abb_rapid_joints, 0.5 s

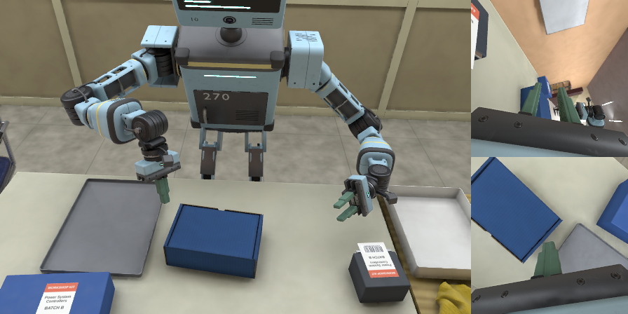R joints 109 38 -76 101 74 -84 12, 574 -153 195, 30 15 -94, 74 -66 13, 0. L joints 28 49 -4 99 135 -34 -22, 559 335 161, 73 -68 2, -33 -33 88, 30. Torso joints 400. Base. Camera 1314 71 934, -78 -3 -62, -5 100 1
T_ROB_R: MoveAbsJ [109.0,38.4,-75.6,101.4,74.1,-84.4,11.7], vmax, fine, tool0;
T_ROB_R: g_MoveTo 0.0;
T_ROB_L: MoveAbsJ [28.3,49.1,-3.5,99.0,135.2,-33.8,-22.1], vmax, fine, tool0;
T_ROB_L: g_MoveTo 30.0;
Set_torso [400.0];
Set_base [0.0,0.0,0.0];

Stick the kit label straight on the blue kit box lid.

T_ROB_R: MoveAbsJ [109.7,38.5,-76.6,101.4,74.5,-83.8,12.0], vmax, fine, tool0;
T_ROB_R: g_MoveTo 1.1;
T_ROB_L: MoveAbsJ [18.1,62.7,-5.0,110.3,142.1,2.3,2.0], vmax, fine, tool0;
Set_base [0.0,-0.1,0.0];
